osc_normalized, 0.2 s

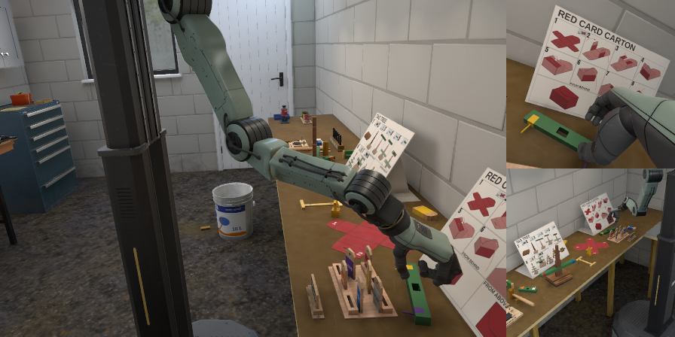R 625 -318 95, 4 21 -98, 99 -16 0, 46, tips 20 24 148, 31 88 150, 8 88 149, -13 49 80. Base. Camera 344 -1049 601, -10 94 -32, 99 9 -6

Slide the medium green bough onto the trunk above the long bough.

[-0.001, 0.002, -0.110, 0.000, 0.000, 0.000, 0.21, 0.000, 0.000, 0.000, 0.000, 0.000, 0.000, 0.000, 0.000, 0.000, 0.000, 0.000, 0.000, 0.000, 0.000, 0.000]
